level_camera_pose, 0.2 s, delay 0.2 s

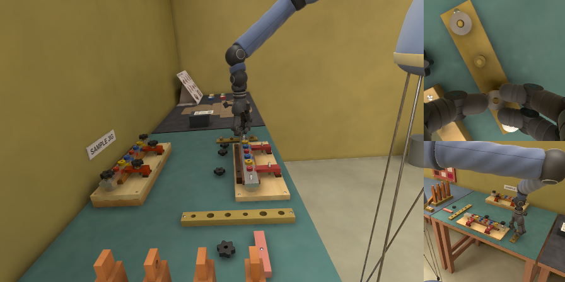R 107 391 1076, 0 100 0, 54 0 84, 10, tips 0 -18 158, 15 15 159, -15 15 159. Camera 426, -3 36 93, 100 9 0
R527598519500600500554500584010t500500500i500500500m500500500

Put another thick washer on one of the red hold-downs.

R531588504499600500555500584000t500502499i500499499m500498499
